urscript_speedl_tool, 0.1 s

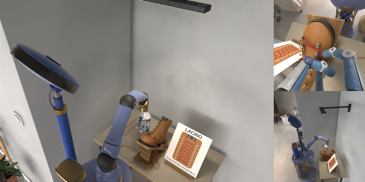R 93 1148 1123, 11 80 -59, -61 53 59, 25, tips 0 28 99, 15 8 133, -15 8 132. Base. Camera 2174, 1 57 82, 100 -2 0

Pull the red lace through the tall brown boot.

speedl(in_tool([0.001, -0.003, 0.003, 0.00, 0.00, 0.00]), a=5)
rq_move(210)
set_thumb([0.000, -0.003, 0.013])
set_index([0.000, 0.000, 0.000])
set_middle([0.000, 0.000, 0.000])
set_base([0.000, 0.000, 0.00])
